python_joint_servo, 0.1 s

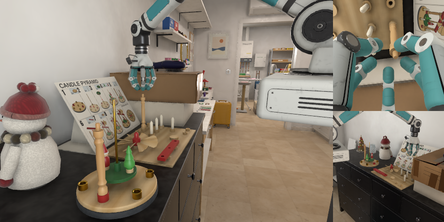R joints 11 46 72 0 63 37, 706 -128 1187, -1 0 -100, 66 -75 -1, 36, tips 0 -26 146, 25 -8 146, 16 21 147, -15 21 147, -25 -8 147. Torso joints 899. Base. Camera 113 638 1291, 50 -84 -22, -86 -52 0
arm.servo_j([0.197, 0.798, 1.248, 0.002, 1.101, 0.651])
arm.gripper.move(0.036)
arm.move_thumb(0.000, -0.026, 0.146)
arm.move_index(0.025, -0.008, 0.146)
arm.move_middle(0.016, 0.021, 0.147)
arm.move_ring(-0.015, 0.021, 0.147)
arm.move_little(-0.025, -0.008, 0.147)
torso.move(0.899)
base.move(0.000, 0.000, 0.000)

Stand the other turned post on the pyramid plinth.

arm.servo_j([0.220, 0.846, 1.181, 0.002, 1.113, 0.620])
